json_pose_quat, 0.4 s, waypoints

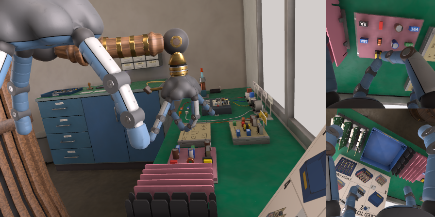R 709 -210 339, 0 0 -100, 0 100 0, 195, tips 0 -110 179, 109 0 179, 0 109 179, -109 0 179. L 636 282 153, 0 0 -100, -93 36 0, 2, tips 0 14 175, 142 0 161, 0 -8 173, -142 0 161. Base. Camera 973 -407 428, -50 83 -25, 87 48 -13
{"right": {"position": [0.709, -0.210, 0.339], "rotation": [0.001, 0.000, -1.000, 0.000], "gripper": 0.195, "thumb": [0.000, -0.110, 0.179], "index": [0.109, 0.000, 0.179], "middle": [0.000, 0.109, 0.179], "ring": [-0.109, 0.000, 0.179]}, "left": {"position": [0.636, 0.282, 0.153], "rotation": [0.001, 0.565, -0.825, 0.000], "gripper": 0.002, "thumb": [0.000, 0.014, 0.175], "index": [0.142, 0.000, 0.161], "middle": [0.000, -0.008, 0.173], "ring": [-0.142, 0.000, 0.161]}, "base": [0.000, 0.000, 0.000]}

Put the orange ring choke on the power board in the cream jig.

{"left": {"position": [0.636, 0.281, 0.154], "gripper": 0.018, "thumb": [0.000, 0.019, 0.179], "index": [0.147, 0.000, 0.156], "middle": [0.000, -0.019, 0.178], "ring": [-0.147, 0.000, 0.156]}}
